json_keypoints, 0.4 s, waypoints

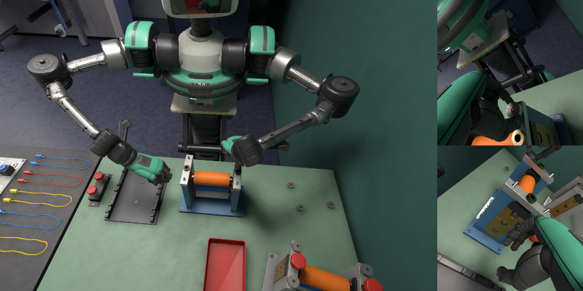R 388 -128 171, 0 -1 -100, 2 100 -1, 34, tips 15 22 124, 24 71 125, 6 71 125, -10 40 66, -21 39 60. L 338 148 230, -1 -1 -100, 97 23 -1, 9, tips 18 -31 124, 15 -66 125, 7 -45 63, -10 -43 55, -22 -42 51. Base. Camera 775 98 849, -62 -3 -78, -6 100 1
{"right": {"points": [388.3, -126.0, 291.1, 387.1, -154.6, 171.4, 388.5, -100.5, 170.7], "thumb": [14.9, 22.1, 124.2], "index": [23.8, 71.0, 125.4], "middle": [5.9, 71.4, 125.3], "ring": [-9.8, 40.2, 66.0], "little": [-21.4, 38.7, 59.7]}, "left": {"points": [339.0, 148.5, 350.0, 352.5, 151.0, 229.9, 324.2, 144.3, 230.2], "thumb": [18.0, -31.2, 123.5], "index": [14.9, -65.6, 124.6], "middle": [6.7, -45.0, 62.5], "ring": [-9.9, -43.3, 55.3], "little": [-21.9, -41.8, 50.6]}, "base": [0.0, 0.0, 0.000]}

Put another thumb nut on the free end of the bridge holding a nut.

{"right": {"points": [387.5, -126.0, 291.2, 386.4, -154.6, 171.6, 387.7, -100.5, 170.9], "thumb": [15.0, 21.4, 124.2], "middle": [5.9, 70.9, 125.3], "ring": [-9.8, 40.6, 65.8], "little": [-21.2, 38.6, 59.7]}, "left": {"points": [337.6, 146.8, 350.9, 346.8, 146.0, 230.9, 326.8, 146.2, 231.0], "thumb": [13.9, -59.9, 110.6], "index": [20.7, -36.5, 111.6], "middle": [6.7, -44.5, 62.9], "ring": [-10.0, -43.2, 55.4], "little": [-21.0, -40.6, 51.9]}, "base": [0.0, 0.1, 0.000]}
